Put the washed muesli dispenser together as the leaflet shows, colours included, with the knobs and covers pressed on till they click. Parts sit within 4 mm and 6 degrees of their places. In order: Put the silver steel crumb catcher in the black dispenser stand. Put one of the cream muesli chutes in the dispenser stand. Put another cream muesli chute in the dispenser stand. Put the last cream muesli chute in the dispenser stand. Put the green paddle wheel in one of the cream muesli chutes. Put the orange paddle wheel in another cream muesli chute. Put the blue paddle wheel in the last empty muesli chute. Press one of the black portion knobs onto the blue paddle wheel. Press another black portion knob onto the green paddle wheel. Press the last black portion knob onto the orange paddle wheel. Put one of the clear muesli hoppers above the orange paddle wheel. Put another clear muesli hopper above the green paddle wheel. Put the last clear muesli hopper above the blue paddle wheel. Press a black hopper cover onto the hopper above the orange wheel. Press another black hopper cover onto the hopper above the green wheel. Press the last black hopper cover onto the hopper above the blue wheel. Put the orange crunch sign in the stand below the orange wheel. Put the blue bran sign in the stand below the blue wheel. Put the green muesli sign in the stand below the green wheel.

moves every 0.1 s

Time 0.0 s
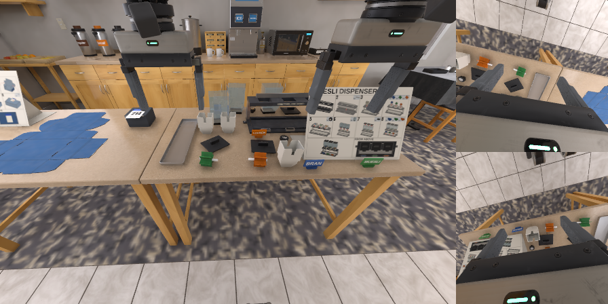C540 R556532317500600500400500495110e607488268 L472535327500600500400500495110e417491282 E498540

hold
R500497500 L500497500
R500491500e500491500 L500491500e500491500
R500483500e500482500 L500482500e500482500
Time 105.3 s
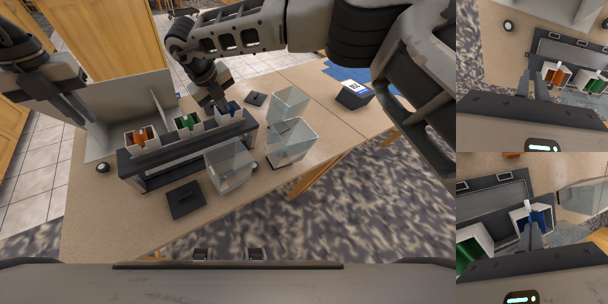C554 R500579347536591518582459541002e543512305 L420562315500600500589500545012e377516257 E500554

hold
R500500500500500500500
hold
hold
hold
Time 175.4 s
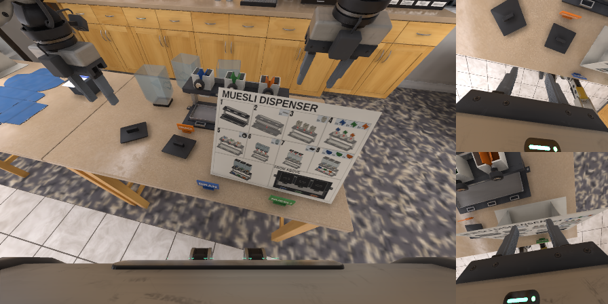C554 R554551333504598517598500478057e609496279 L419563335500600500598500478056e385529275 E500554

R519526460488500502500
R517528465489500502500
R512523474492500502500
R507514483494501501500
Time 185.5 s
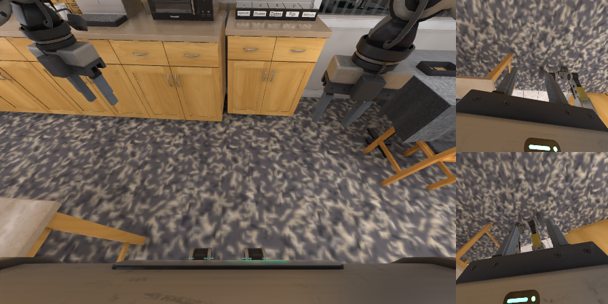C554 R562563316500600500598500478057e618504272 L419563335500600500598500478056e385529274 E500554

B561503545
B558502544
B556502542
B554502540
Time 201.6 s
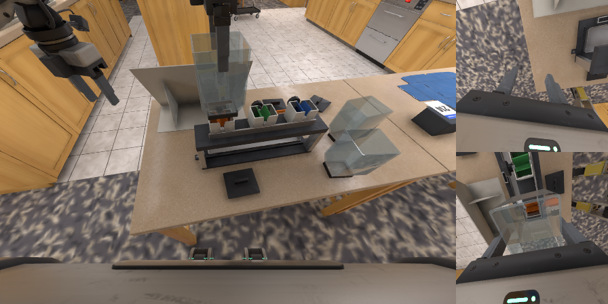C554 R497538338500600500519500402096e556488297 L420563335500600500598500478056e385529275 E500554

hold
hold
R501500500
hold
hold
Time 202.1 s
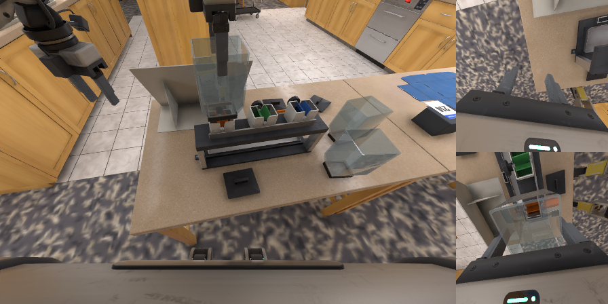C554 R497540338500600500519500402096e556488297 L420563335500600500598500478056e385529275 E500554

R500501500
R499504500
R499507500
R500508500
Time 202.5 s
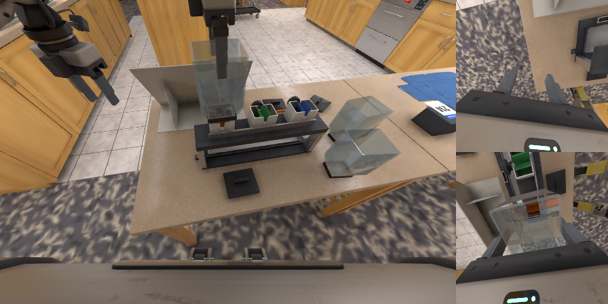C554 R496541338500600500519500402096e556489298 L420563335500600500598500478056e385529275 E500554

R501509500499500500500
R500510500
R500509500
R500506499
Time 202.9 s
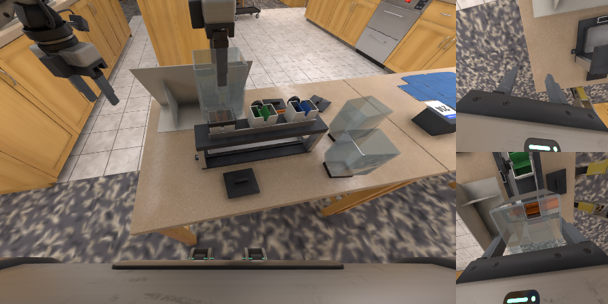C554 R496546338500600499519499402096e556491299 L420563335500600500598500478056e385529275 E500554

hold
R500500500
hold
hold
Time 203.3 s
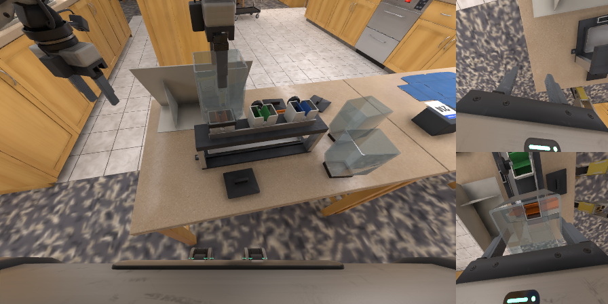C554 R496546338500600500519499402096e556491299 L420563335500600500598500478056e385529275 E500554

R500501500500500500514
hold
hold
hold
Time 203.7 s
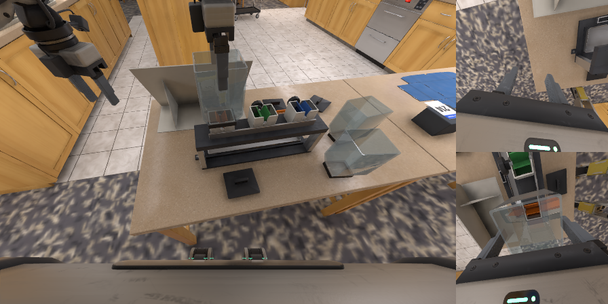C554 R496546338500600500519499402110e556491299 L420563335500600500598500478056e385529275 E500554

hold
hold
R500494500
R500487500
R500478500
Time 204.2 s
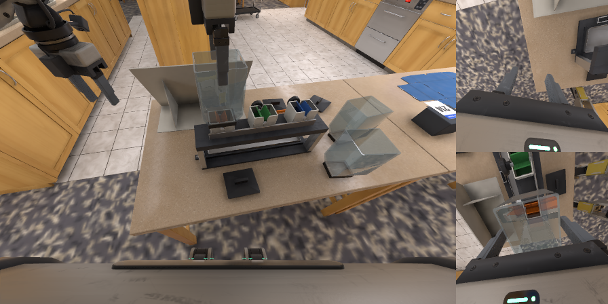C554 R496543338500600499519499402110e556490298 L420563335500600500598500478056e385529275 E500554

R503473499
R512473498
R523479496
R537488494500501500500
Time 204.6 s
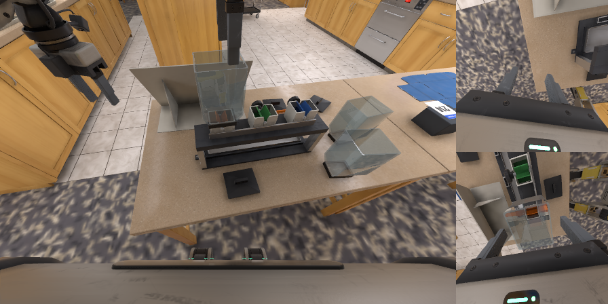C554 R503533337500600500519500402110e560486296 L420563335500600500598500478056e386529275 E500554

R547496492500502500500
R552499491500502500500
R553500490e547497483
R553500491500501500500
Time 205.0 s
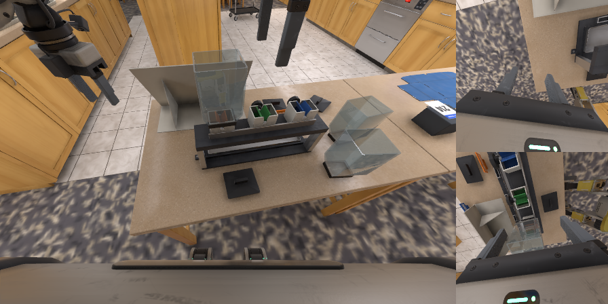C554 R526532334500600500517500401110e580484290 L420563335500600500598500478056e385529275 E500554

R553500491500502500500
R553500491
R553500491499502499500
R553500491499502499500
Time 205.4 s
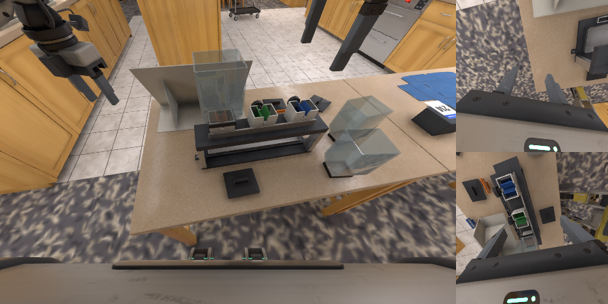C554 R549532330500600500514500401110e598486282 L420563335500600500598500478056e385529275 E500554

R553500491500502499500
R552502490500502500500
R550506491
R546515492500502500500e525516478
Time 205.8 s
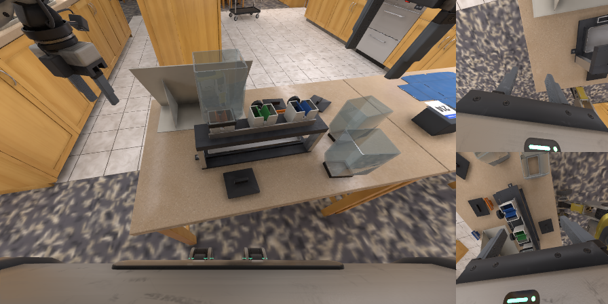C554 R571534326499600500512500401110e613493272 L419563335500600500598500478056e385529275 E500554

R540525493
R536535494500502499500
R534541495
R532543494499502500500
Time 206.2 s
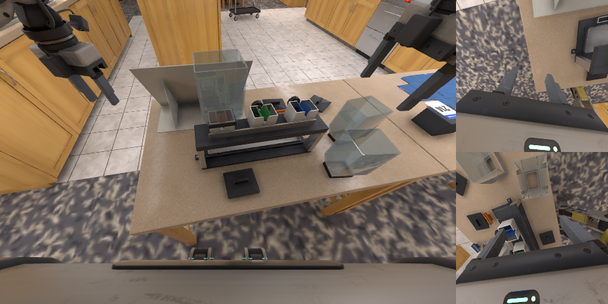C554 R586550324500600500509500400110e622503263 L420563335500600500598500478056e385529275 E500554

R532542494500502500500
R532542494
R532542495500501500500
R529540495500502500500
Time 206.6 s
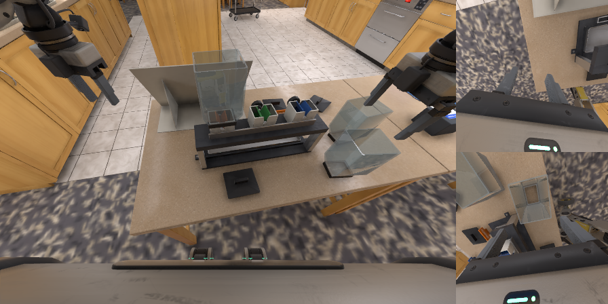C554 R600568321499600500507500400110e628514256 L420563335500600500598500478056e385529275 E500554

R524536496
R516527497
R509516499
R503507500
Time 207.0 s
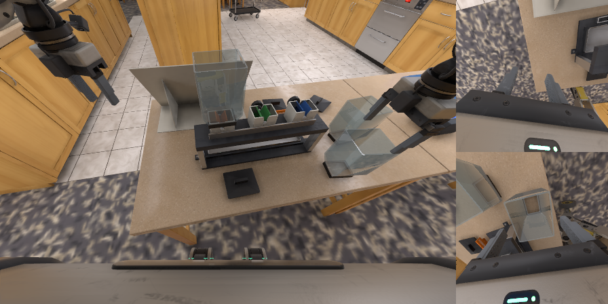C554 R606578320500600500506500400110e630519252 L419563335500600500598500478056e385529275 E500554

hold
hold
hold
R499506500
R499514500
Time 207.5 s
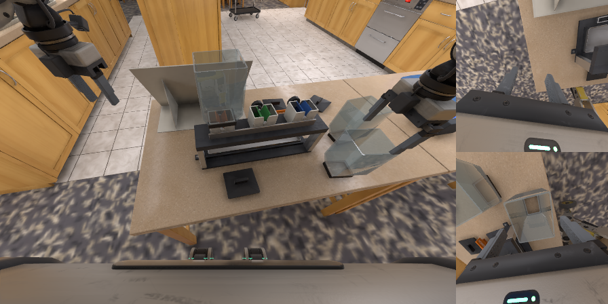C554 R606579320500600500506500400110e630519252 L420563335500600500598500478056e385529275 E500554

R500522500
R500526501
R500524501e500507503
R500520500
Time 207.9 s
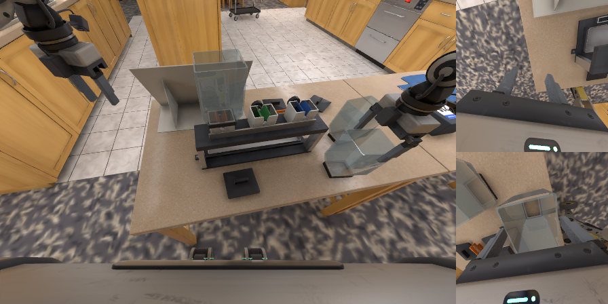C554 R606589321500600500506500400110e630521254 L420563335500600500598500478056e385529275 E500554

R500513500500501500500
R500506500
hold
hold
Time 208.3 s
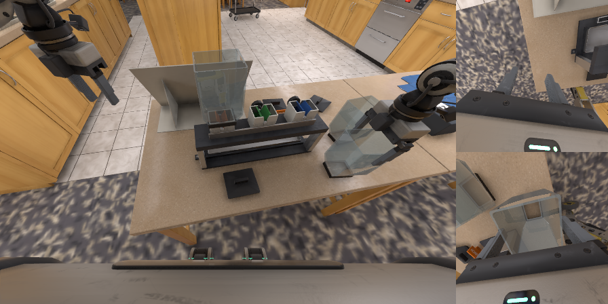C554 R606593321500600500505500400110e630522254 L420563335500600500598500478056e385529275 E500554

R500500500500500500474
hold
hold
hold
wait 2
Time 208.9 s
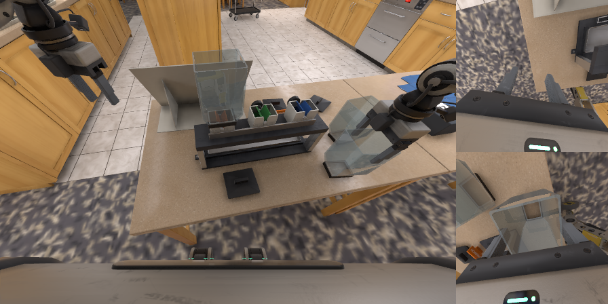C554 R606593321500600500505500400096e630522254 L420563335500600500598500478056e385529275 E500554

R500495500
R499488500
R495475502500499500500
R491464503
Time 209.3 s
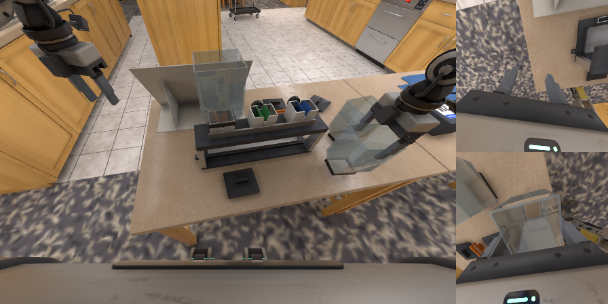C554 R604585321500600500506500400096e630521254 L419563335500600500598500478056e385529275 E500554

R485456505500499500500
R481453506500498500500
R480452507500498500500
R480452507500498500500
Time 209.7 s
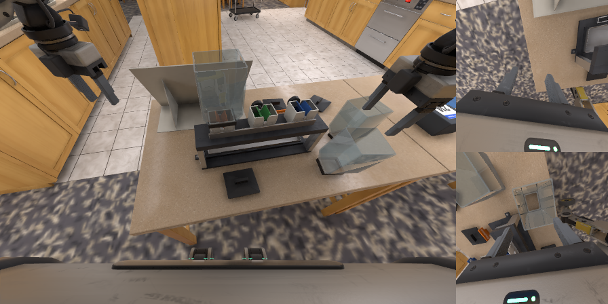C554 R597565323500600500508500400084e628516258 L420563335500600500598500478056e386529275 E500554

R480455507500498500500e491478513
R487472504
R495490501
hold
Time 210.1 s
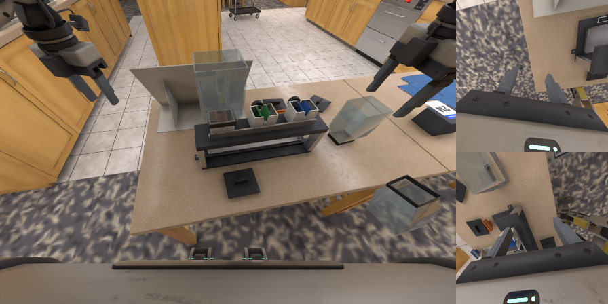C554 R592555325500600500509500400084e625510261 L420563335500600500598500478056e385529275 E500554

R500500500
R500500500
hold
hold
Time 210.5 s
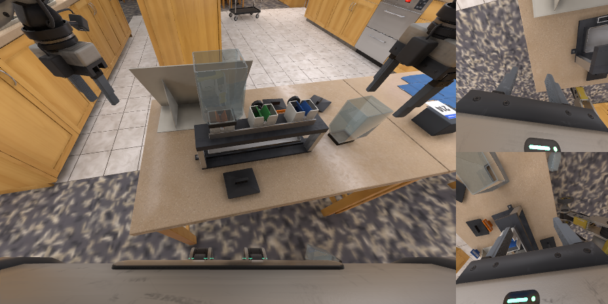C554 R592555325500600500509500400084e625510262 L420563335500600500598500478056e385529275 E500554

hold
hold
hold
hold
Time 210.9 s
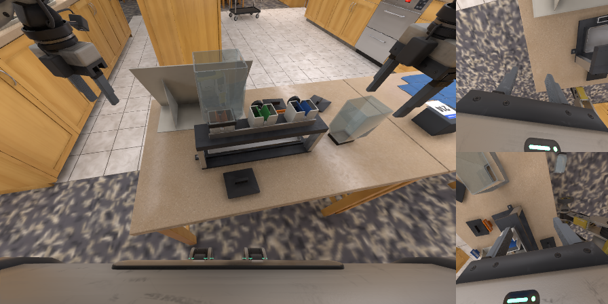C554 R592555325500600500509500400084e625510261 L420563335500600500598500478056e385529275 E500554

R496504496
R492508491
R487513486
R484516483
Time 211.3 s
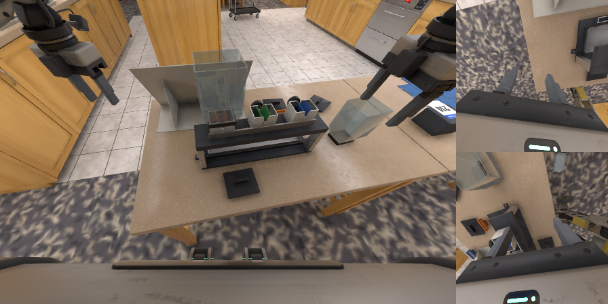C554 R588559320500600500509500400084e626512260 L420563335500600500598500478056e385529275 E500554

R486514485
R490509490
R495505495
hold
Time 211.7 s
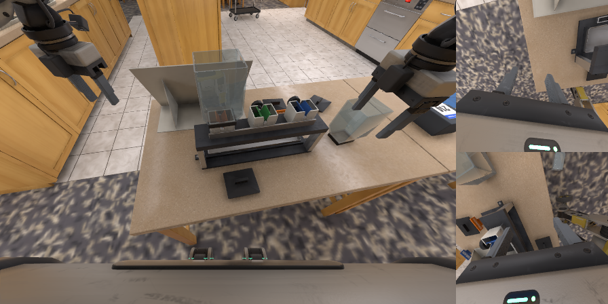C554 R584563317500600500509500400084e627513259 L420563335500600500598500478056e385529275 E500554

hold
hold
B499500502
B495500510
B490500520
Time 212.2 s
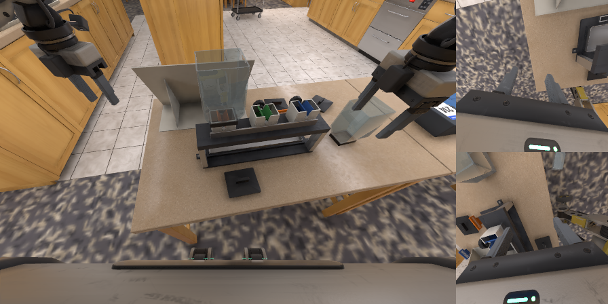C555 R584563316500600500509500400084e627513258 L419563335500600500598500478056e386529276 E500554

R499499499 B485500531
R499499500 L499500499 B480499541
L499500499 B476499551
B472498559
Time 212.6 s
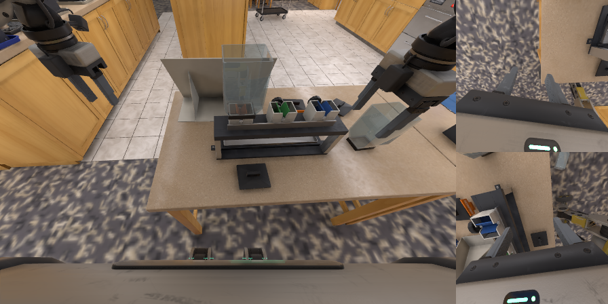C554 R584563317500600500510500400084e628513257 L419563335500600500598500479056e387529279 E500554

L499500499 B468498566
R499500500 B465498571
L500499499 B464498575
B463497578
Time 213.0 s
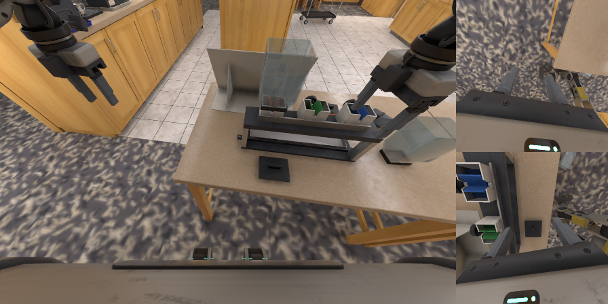C554 R584563317500600500510500400084e628513257 L419563335500600500598500479056e387529280 E500554

B462497580
B462497580
B462497578
L500500500 B464497575
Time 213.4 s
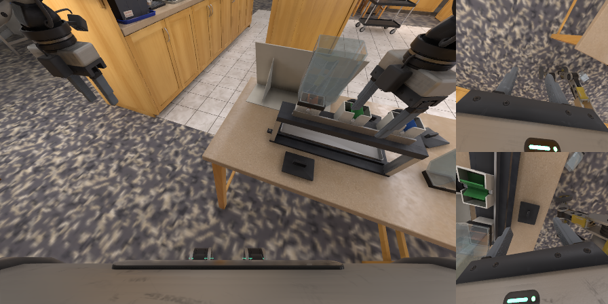C554 R584563317500600500509500400084e628513258 L419563335500600500598500478056e387529280 E500554

B466498571
B470498565
B473499557
R501500500 B477499548
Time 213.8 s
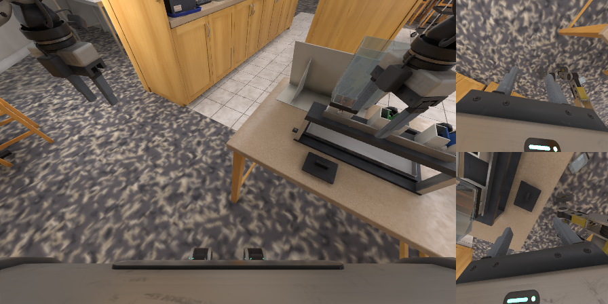C554 R584563317500600500509500400084e628513258 L419563335500600500598500478056e386529278 E500554

L501500501 B481499539
R501500500 B486499530
B491500519
L501501501 B496500508
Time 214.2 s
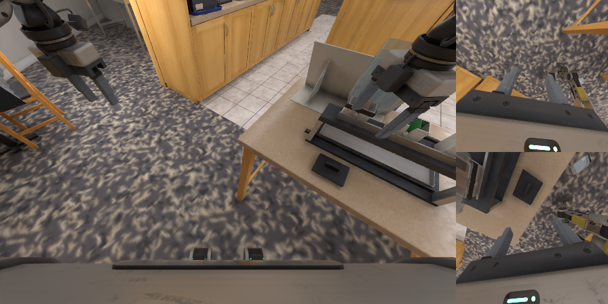C554 R584562317500600500509500400084e627513259 L419563335500600500598500478056e385529275 E500554

R501501500 L501501501 B492500501
B481500499
B466501500
B453500500
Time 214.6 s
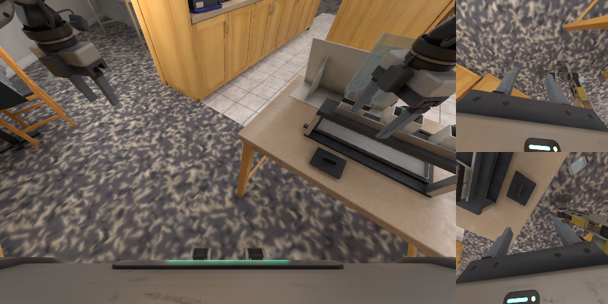C555 R585563317500600500509500400084e627513261 L419563335500600500598500478056e385529277 E500554

B444500500
R500499499 B440500500
B442500500
B447500500
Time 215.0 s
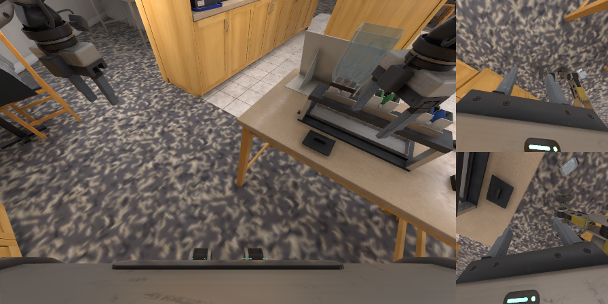C554 R584562317500600500509500400084e627513262 L419563335500600500598500479056e385529278 E500554

B457500500
B470500500
B485500500
hold
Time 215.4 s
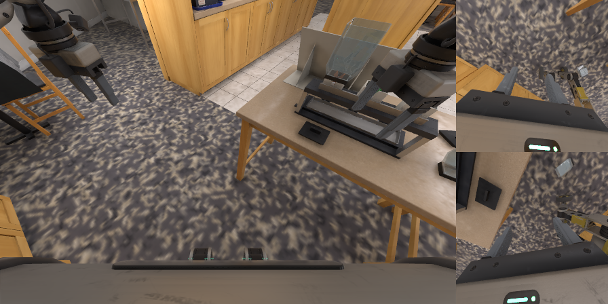C554 R584562317500600500509500400084e627513259 L419563335500600501598500478056e385529275 E500554

hold
hold
hold
hold
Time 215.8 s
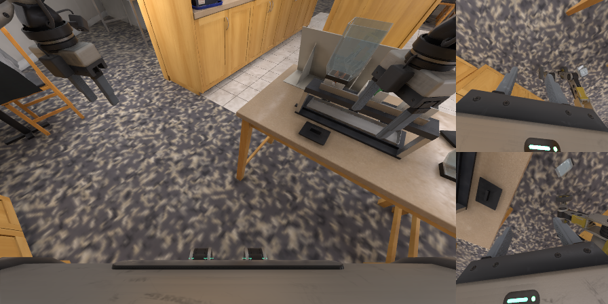C554 R584562317500600500509500400084e627513259 L419563335500600500598500478056e385529275 E500554

hold
R494506499500498500460
R486512498499495500460
R479520496498492501460
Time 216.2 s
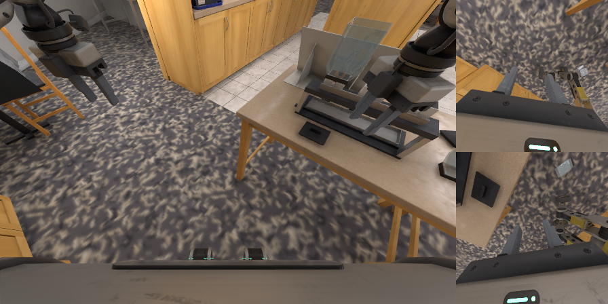C554 R580566316500600499514499401030e627513260 L419563335500600500598500478056e385529275 E500554

R475525495497489502482
R475528493497487502500
R478528492497487502500
R481527490497487502500
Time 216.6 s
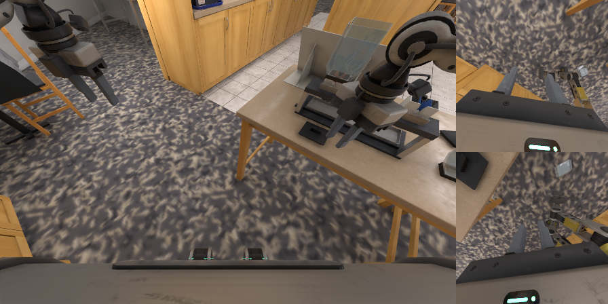C554 R570578313498600494533495406026e624514266 L419563335500600500598500478056e385529275 E500554

R484526490496487502500
R487526489496487502500
R490525489496487502500e496504509
R492524489497486502500e496503508
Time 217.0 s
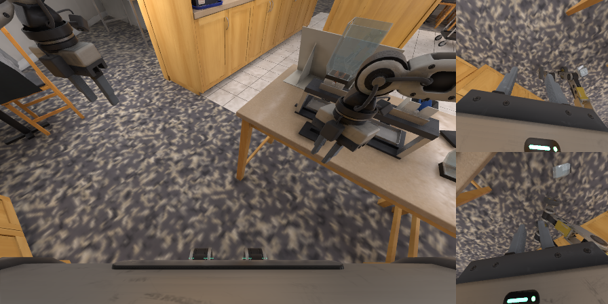C554 R565589308497599487551491414026e622517271 L419563335500600500598500478056e385529275 E500554

R493523489497486502500
R495523488496487502500
R497523488496487502500
R499522489496487502500
